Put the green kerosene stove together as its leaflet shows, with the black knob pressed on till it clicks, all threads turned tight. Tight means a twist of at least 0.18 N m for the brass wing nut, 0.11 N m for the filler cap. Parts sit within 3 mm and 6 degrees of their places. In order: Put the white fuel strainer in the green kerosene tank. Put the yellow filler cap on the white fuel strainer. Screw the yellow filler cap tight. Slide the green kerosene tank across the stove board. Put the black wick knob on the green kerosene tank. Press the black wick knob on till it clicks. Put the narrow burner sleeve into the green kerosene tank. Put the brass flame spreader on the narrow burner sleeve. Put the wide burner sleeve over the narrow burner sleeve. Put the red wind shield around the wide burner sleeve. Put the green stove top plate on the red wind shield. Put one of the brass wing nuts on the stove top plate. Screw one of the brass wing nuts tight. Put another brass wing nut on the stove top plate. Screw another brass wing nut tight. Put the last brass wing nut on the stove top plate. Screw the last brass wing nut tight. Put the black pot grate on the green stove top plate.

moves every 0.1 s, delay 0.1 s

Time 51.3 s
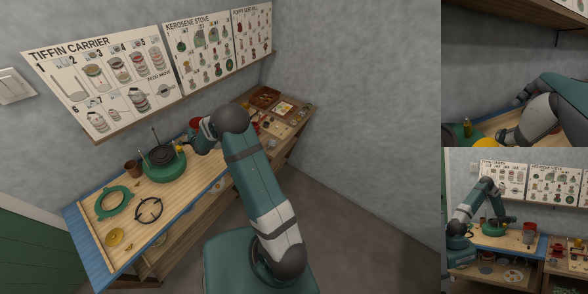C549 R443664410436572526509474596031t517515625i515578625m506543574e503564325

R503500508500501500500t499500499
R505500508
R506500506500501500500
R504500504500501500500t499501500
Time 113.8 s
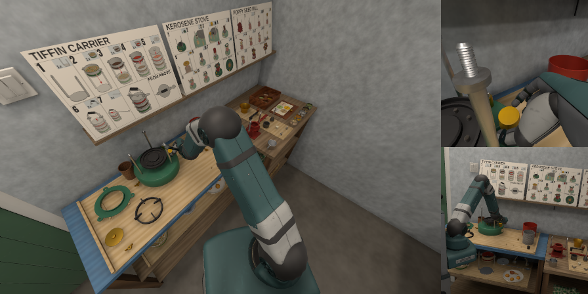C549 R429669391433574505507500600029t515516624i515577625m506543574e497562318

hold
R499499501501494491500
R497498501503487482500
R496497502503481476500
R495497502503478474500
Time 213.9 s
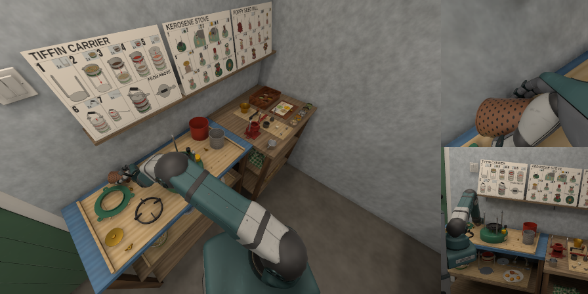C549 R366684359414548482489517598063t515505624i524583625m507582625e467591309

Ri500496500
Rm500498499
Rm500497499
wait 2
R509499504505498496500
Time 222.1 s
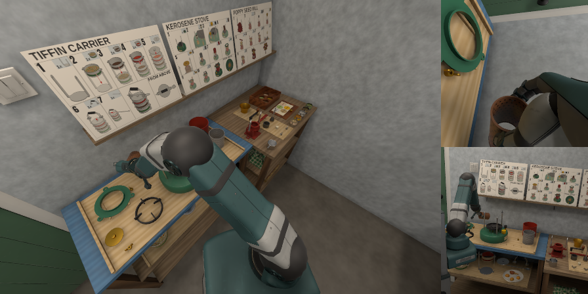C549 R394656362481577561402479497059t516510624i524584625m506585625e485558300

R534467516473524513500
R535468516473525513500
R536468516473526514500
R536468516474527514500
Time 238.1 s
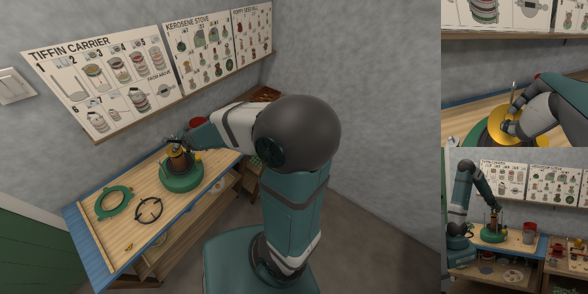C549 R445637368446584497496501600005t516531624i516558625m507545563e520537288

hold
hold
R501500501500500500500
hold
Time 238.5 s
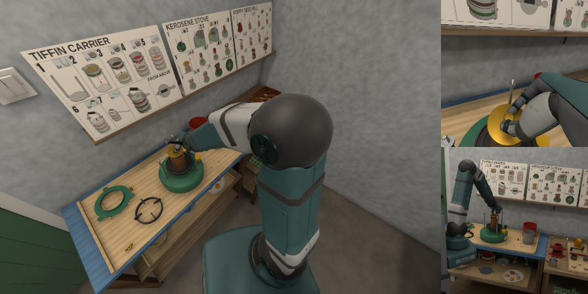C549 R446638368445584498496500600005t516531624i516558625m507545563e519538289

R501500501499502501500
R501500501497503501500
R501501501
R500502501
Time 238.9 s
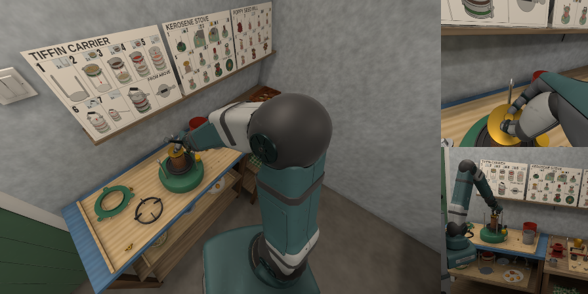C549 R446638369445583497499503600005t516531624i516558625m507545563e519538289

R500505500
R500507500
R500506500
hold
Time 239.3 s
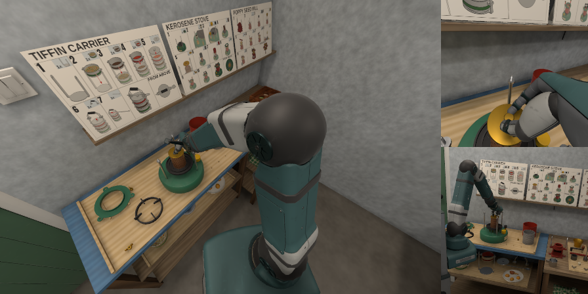C549 R446641369445583497499503600005t516531624i516558625m507545563e518538290

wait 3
Rt502512496i502489496
Rt501504499i501496499
Rt500499500i500501500
Rt500497500i500503500
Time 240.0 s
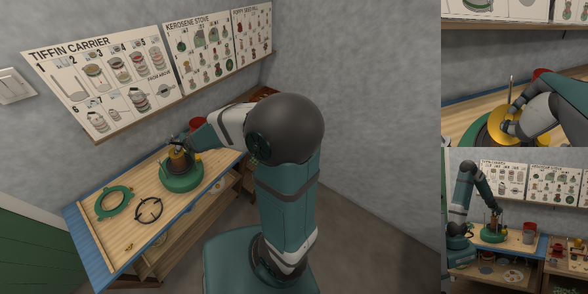C549 R446641369445583497499503600007t516530624i516559626m507545563e518538291

Rt500495500i499505500
Rt500493500i499509500m500498503
Rt499496500m500499503
Rt500499500m500499508
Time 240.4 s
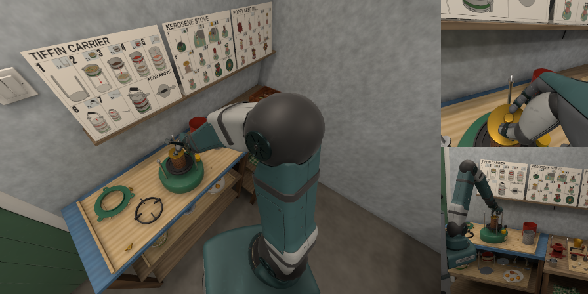C549 R446641369445583497499503600016t515524624i515567625m507544565e518538291

Rt500501500i500503500m500500505
Rt500501500i500502500
Rm499500502
hold
Rm500500502
R500499500m500500502
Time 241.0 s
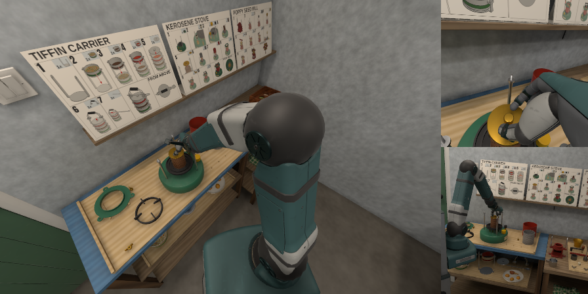C549 R446641369445583497499503600016t515525624i515569625m506543571e518538291

R500493500500500501500m500500502
R500487500i500499500m500500502
R500489499
hold
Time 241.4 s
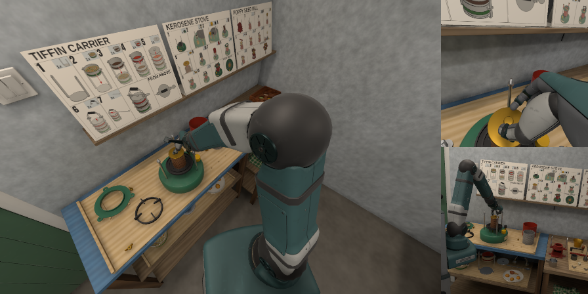C549 R446637369444583497499503600016t515525624i515569625m506543573e520537289

Ri500499500
hold
hold
Rt499493501i499509500m500501505
Rt498474501i500526498m498513525
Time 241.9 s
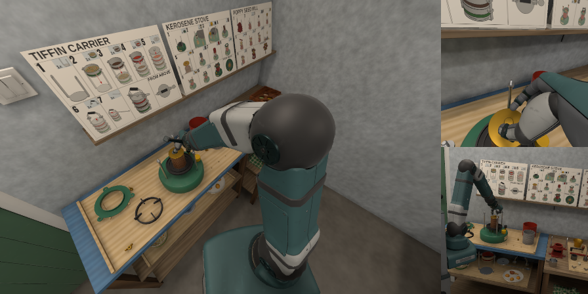C549 R446637368444583497499503600018t515524624i515570626m506543575e520537288

Rt498455494i500549489m497546541
Rt500453486i504548483m497576530
Rt499465484i506531487m500574509
Rt501479485i506516489
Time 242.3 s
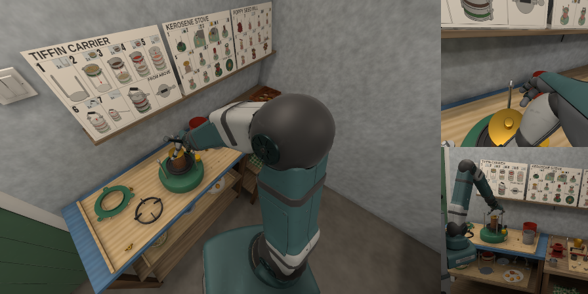C549 R446637368444583497499503600096t514474615i518623612m503612615e520537288

Rt501491492i503507495m501519493
Rt502496495
R500500502t501502502i500495505m500495505
R502499511500502500500t500512510i500489510m500488510
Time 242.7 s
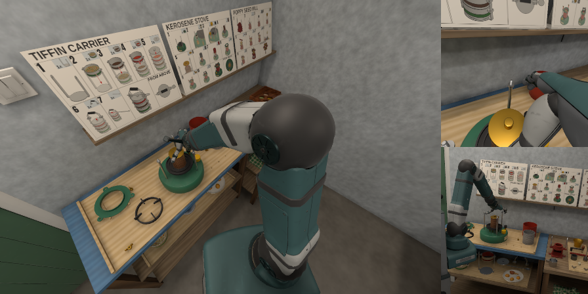C549 R446637369444583497499503600096t515465607i521628608m504629609e520537289

R505498522500503500500t500511509i500488510m500487510
R510498534500505499500t500510507i500488508m500488508
R517500542501506498500t500506504m500494504
R527508541501507498500m500496503
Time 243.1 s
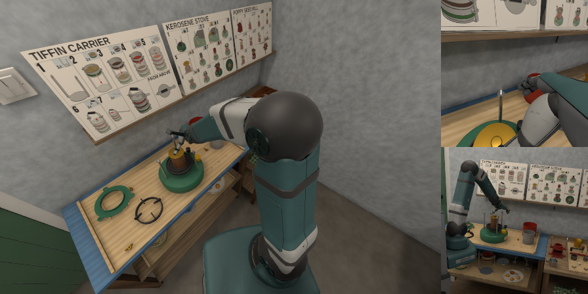C549 R449637382445584501505503600096t515477617i521614619m504615621e518539294

R537517535501508498500t500504502
R543522530501508498500t500498500i500498501m500498501
R545524528501508498500t500500499i500495503m500497501
R546525527500508497500t500499499i500500501m500500499
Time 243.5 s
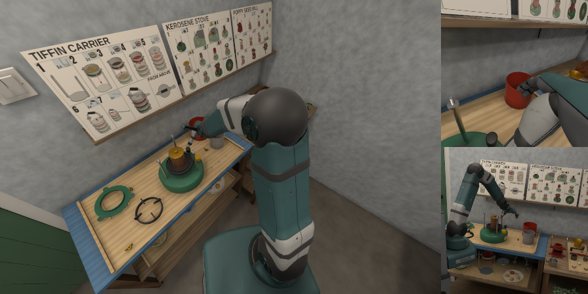C549 R465645395448585508517501599096t515479619i521611621m504612622e519543303

R546525527500508497500t500503501i500501500
R546525527500508497500t500502501
R545524527500508498500i500501499m500501500
R542523526500507498500
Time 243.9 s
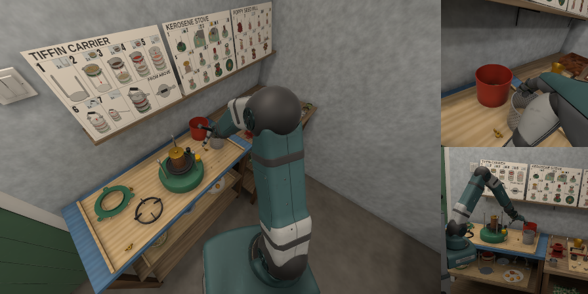C549 R483656407452587513528501596096t515481619i521612621m504613621e522548313

R539521523501506498500
R531516518501504498500
R522510512500503499500
R512505506500502499500
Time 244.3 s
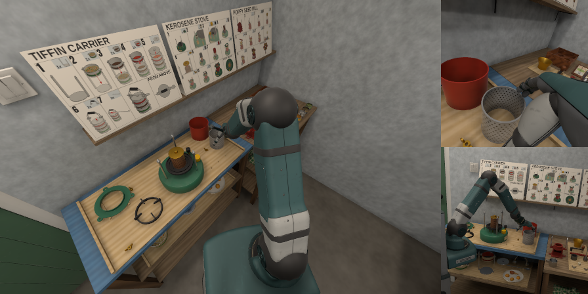C549 R496663414455588516534500594096t515481619i521612620m504613621e525552320

hold
R502500500
hold
hold
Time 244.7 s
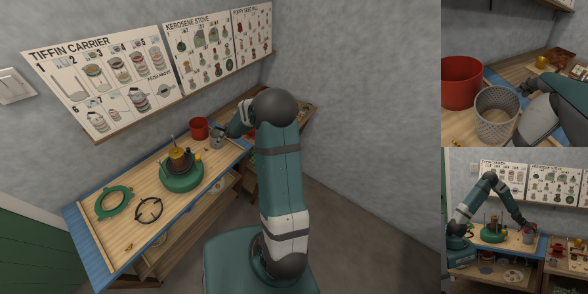C549 R497663415456588516535500594096t515481619i521612620m504613621e525553321

hold
R496500509500500500500
R492501519500499500500
R489502525
R489503525500499500500
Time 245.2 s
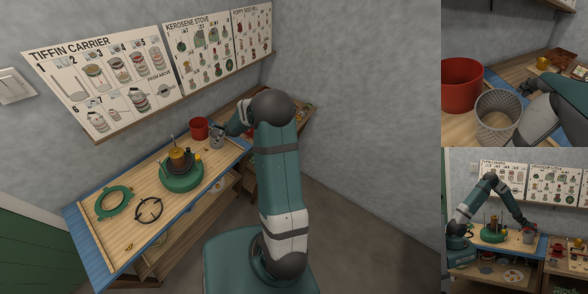C549 R495664420456588516534500594096t515481619i521612620m504613621e524556324

R492508517
R496514508
R499517503
R500515501
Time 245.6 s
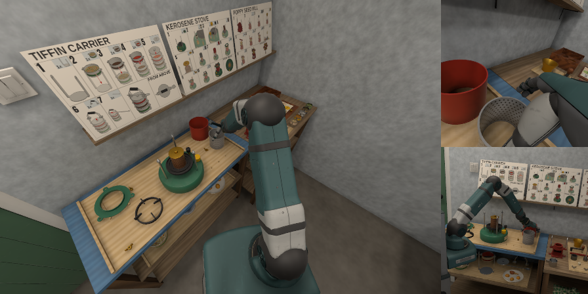C549 R492668426456588515533501594096t515481619i521612620m504613621e522561329

R500509500
hold
hold
hold
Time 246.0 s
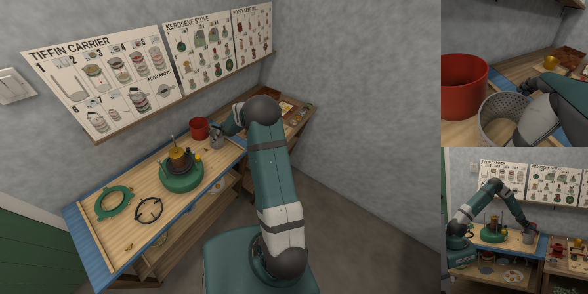C549 R492671426455588515533500594096t515481619i521612620m504613621e522562330

Rt500504503i500495503m500495503
Rt500505503
Rt500506503i500494503m500495503
Rt500507503i500494503m500494502
Rt500506502i500495502m500494501
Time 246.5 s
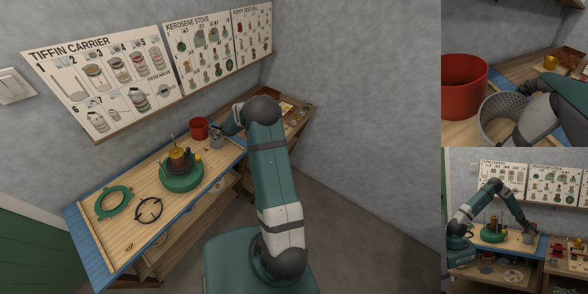C549 R492671426455588515533500594096t515486622i521607624m504608625e522562330

Rt501500500m500495500
Rt500499500i500501500m500495500
Rm500495500
Rm500495500
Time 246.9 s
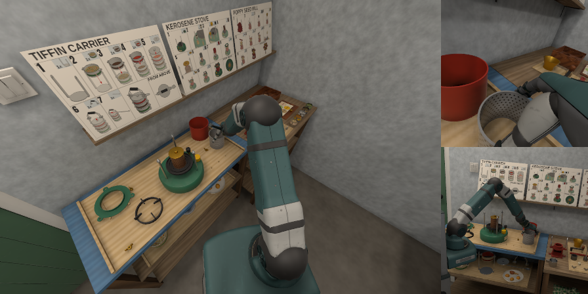C549 R492671426455588516533500594096t515486622i521606624m504601625e522562330

Rm500495500
Rt500505502i500498501m500499500
Rt500513503i500493502m500498500
Rt500520504i500489503m500495500
Rt500520504i499488503m500493500
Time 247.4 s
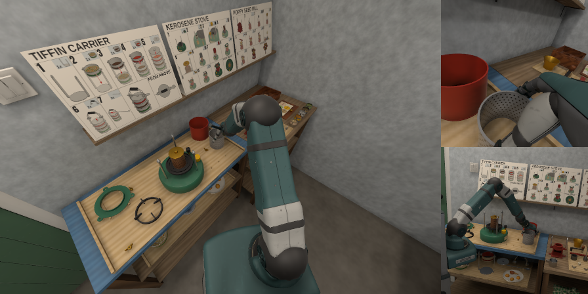C549 R492671426455588516533500594096t515490624i522603625m504599625e522562331

Rt500521504i499485503m500487500
hold
Ri499486503
R500501500500500500500i499488503
hold
R500499500
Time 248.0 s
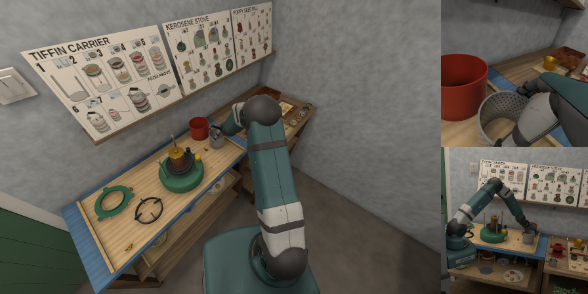C549 R492671426455588516533500594095t515490624i522602625m504598625e522562330

R499490499
R496478496499499500500
R489468487500497500500
R482463477500496500500
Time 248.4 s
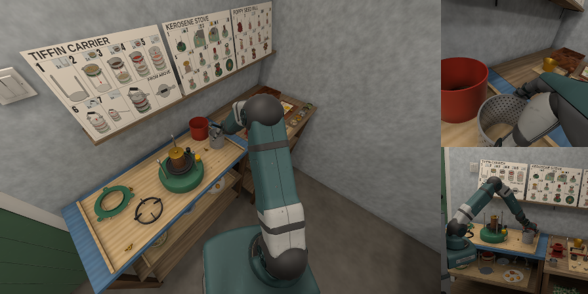C549 R491665425455588515532500595090t515492624i521596627m503598625e522557325

R477460472500495500500t499518503i499498500m502485500
R474458470500494500500i499501499m502483499
R473457469499494500500
R472457468499493500500
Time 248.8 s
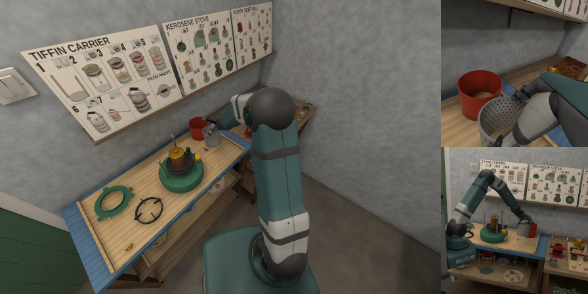C549 R482648413454588512525499597087t515494625i521591628m503600625e522546311

R472458468500493500500i499502499m502484500
R473458468500493500500
R473457468499493500500
R472457468499493500500
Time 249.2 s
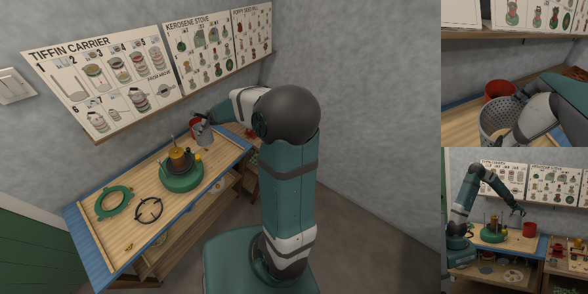C549 R470628398454588507514500599087t515494625i521591628m503600625e524539296

R471458468500492500500t498517502
R471459468500492500500
R470465465500491500500
R468477463499491500500
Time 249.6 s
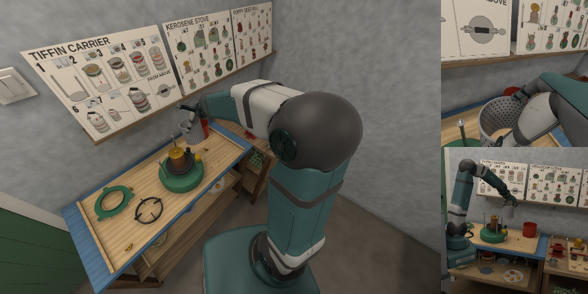C549 R460613386453588503505500600086t514494625i521591628m503600625e527535283

R468498463499491500500i499503499m502482500
R471517467500492500500
R477521475500493501500
R484516483m502484500
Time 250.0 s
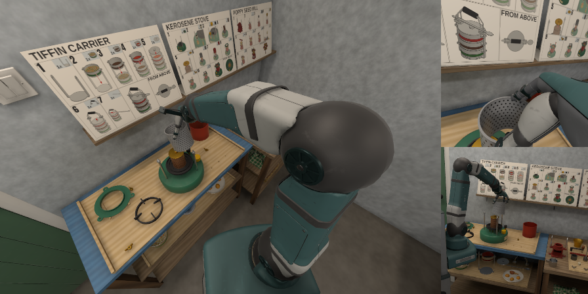C549 R449615372453588497492500600086t514494625i521591628m503600625e527535280

R492508491499498500500
R497503496
hold
hold
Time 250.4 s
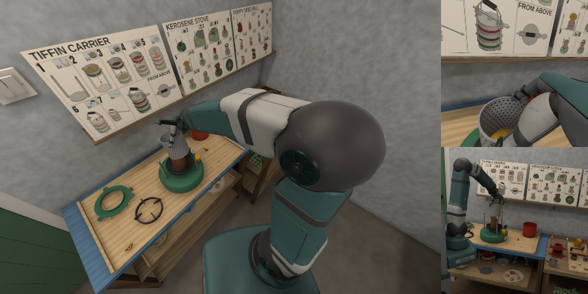C549 R446618369453588495489500599086t514494625i521591628m503600625e526535280

hold
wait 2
R499499500
hold
R500500500
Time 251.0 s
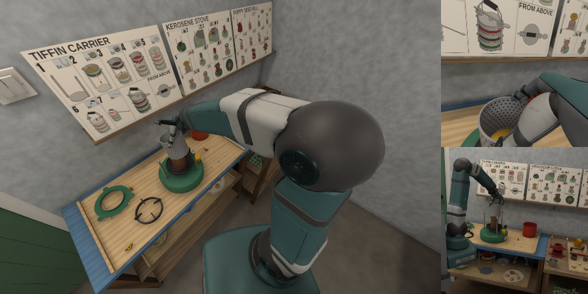C549 R446618369453588495489501599086t514494625i521591628m503600625e526535280

hold
hold
R501499499503501504500
R502498498505503508500
R503498497506504510500
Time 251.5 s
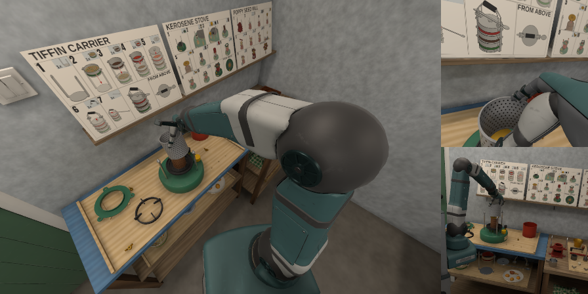C549 R446617368448586499491496600086t514494625i521591628m504600625e527534279

R503498497506503510500
R502499498506503509500
R502500498505503509500
R502510499503502506500
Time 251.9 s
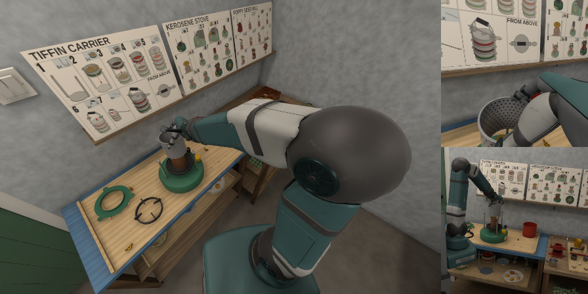C549 R446617368437577508497487599086t514494625i521591628m504600625e529534277

R501521499502501503500
R500529500
R500531500
R500530500t500517503i498503499m502483500
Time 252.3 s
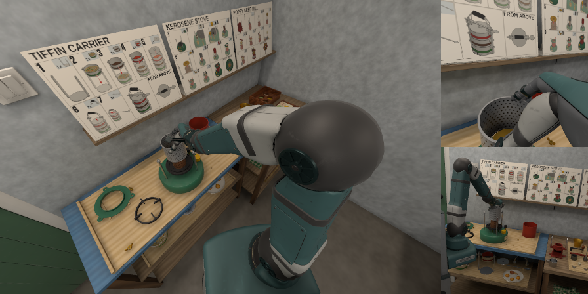C549 R447627368435576510498485599086t514494625i521591628m504600625e525535283

R500529500
R500527500
R500522500
R500512499
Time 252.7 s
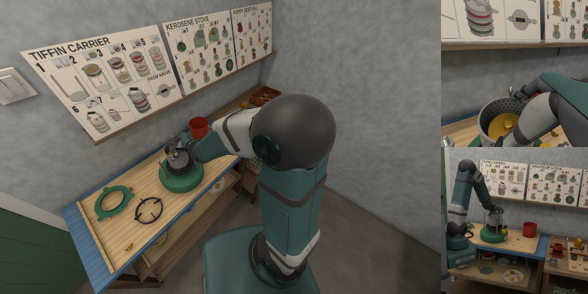C549 R446639368435576510498486599087t514494625i521591628m504600626e519538290

R501504499
hold
hold
R499501500500499499500
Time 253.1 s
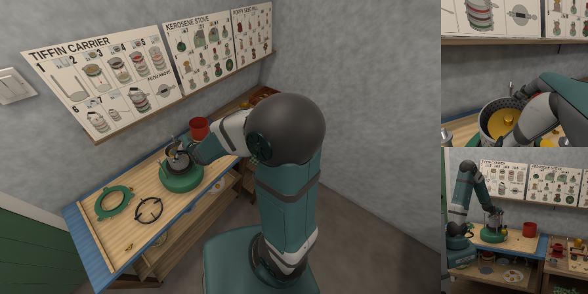C549 R447640368435576510498486599087t514494625i521591628m504600626e518538290

R498501500500499498500
R497500500500498497500
R496499501500497496500
R497500501
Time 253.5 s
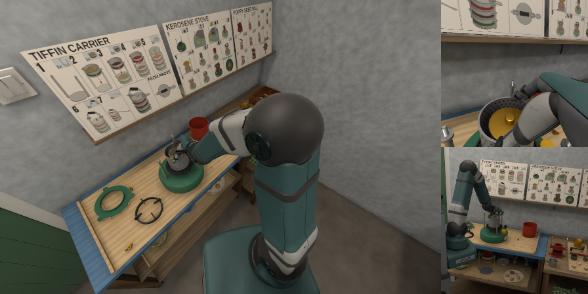C549 R445640368438578508495486599086t514494625i521591628m504600626e518538290

R499502500500499498500
R500502500
R500502500
R499501500
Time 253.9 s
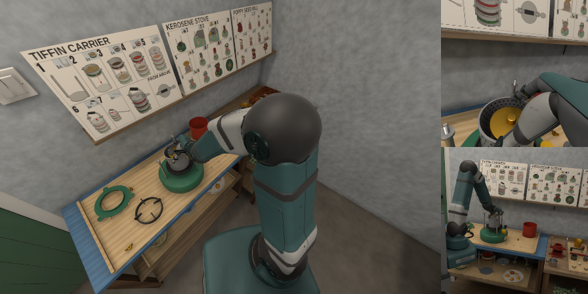C549 R445641368440579507493486599086t514494625i521591628m504600626e517539291

R498500500
R498500500
R498500500500500501500
R500501500501501502500
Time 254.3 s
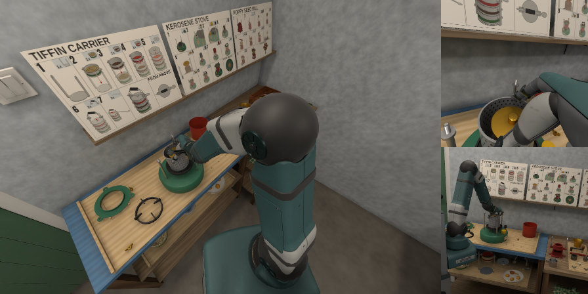C549 R444641368439579507493486599087t514494625i521591628m504600626e517539292

R502501499501502503500
R504502499500502504500
R504503500500503504500
R504503500500503504500
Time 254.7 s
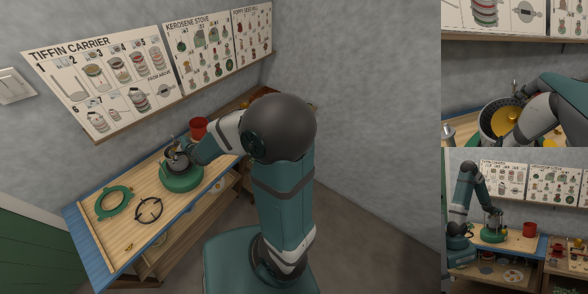C549 R445642368435576509497485599087t515494625i520591628m504600626e517539292

R504503500500502504500
R503502500
R502502500
R501501501500500500500
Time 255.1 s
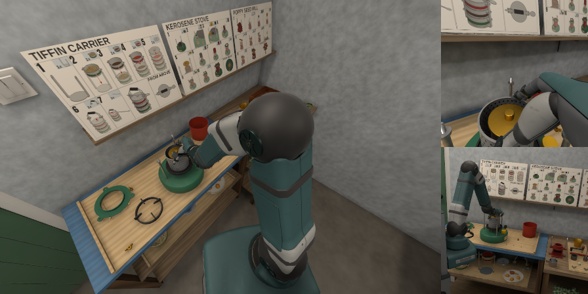C549 R446643367433573511500485599087t515494625i520591628m504600626e516539293

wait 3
Rt499508502i500502500m501492501
Rt500499500i500501500m500499500
Rt500498500i500502500m500502500
Rt500497499i500504499m500504500
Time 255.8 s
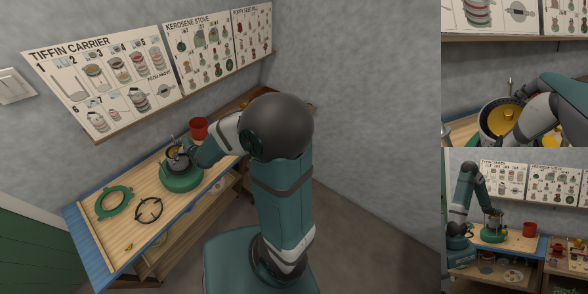C549 R447643368433574511500485599090t515492624i521592628m504601626e516539293

Rt500495498i500510497m500507499
Rt500494497i500517494m500507498
Rt500495498i500520493
R500500500i500522490m500502499
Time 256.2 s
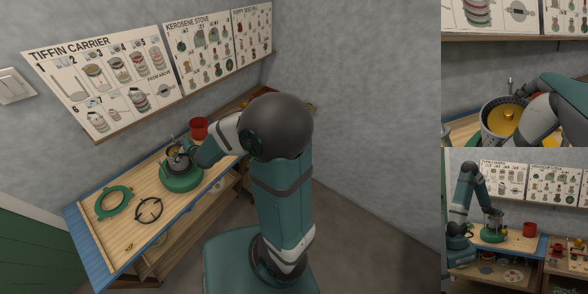C549 R447643368433574511500485599096t515486622i521603625m504609624e516539293

Ri500510495
Ri500501499
Ri500497501
hold
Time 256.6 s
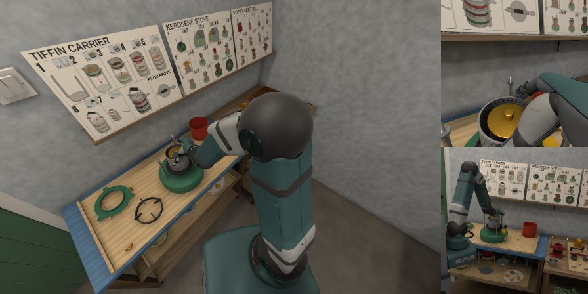C549 R447643368433574511500485599096t515485622i521606624m504609624e516539293

hold
R501490500t500493496i501514491m501511493
R501479502t501484491i501520487m501517488
R503472509501500497500t501484489
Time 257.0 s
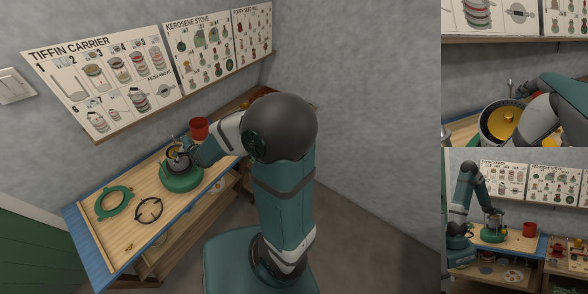C549 R447639368433574511500485599096t515478619i521616618m504618618e519538290

R505470519502499493500t500489492i500510492
R507467532504498488500
R510467542505497485500
R511483548505495482500
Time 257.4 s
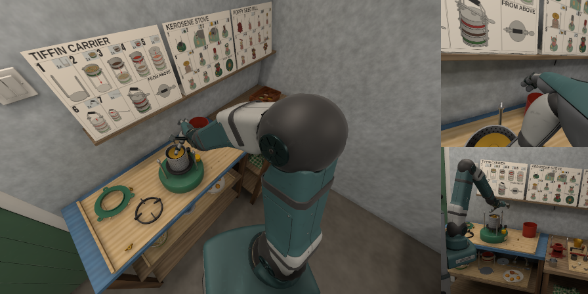C549 R450626380445582513495480598096t515468611i521625611m504626612e523537288

R513502553505494480500t500500499
R513519554504492479500
R513527552504491480500
R513531550504491481500
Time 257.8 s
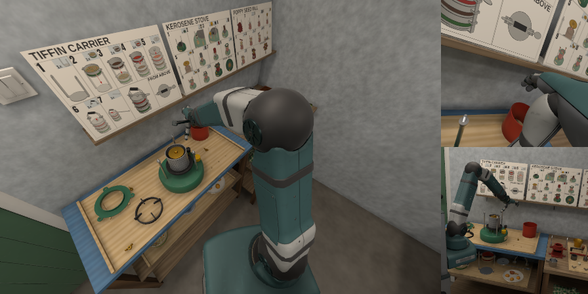C549 R455632402470594514477479595096t515467610i521626610m504626612e517543302

R513532550504490482500
R512533550503489482500
R512533550502488482500
R513533550502488482500
